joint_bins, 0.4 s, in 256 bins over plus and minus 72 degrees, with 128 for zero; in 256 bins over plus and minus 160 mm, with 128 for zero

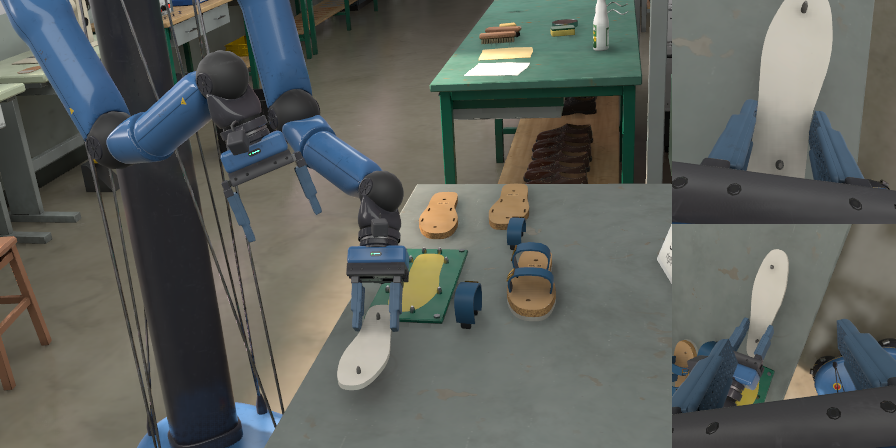R joints -24 27 93 2 -100 -140, 594 20 274, 30 17 -94, -22 -94 -24, 94. L joints 3 10 72 33 -52 126, 608 149 66, 54 -40 -74, -60 -80 0, 49. Torso joints 800. Base. Camera 1748 -392 741, -85 37 -37, 43 90 -10

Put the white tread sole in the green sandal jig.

128 128 128 128 128 128 255 148 112 152 134 109 113 107 128 128 128 128
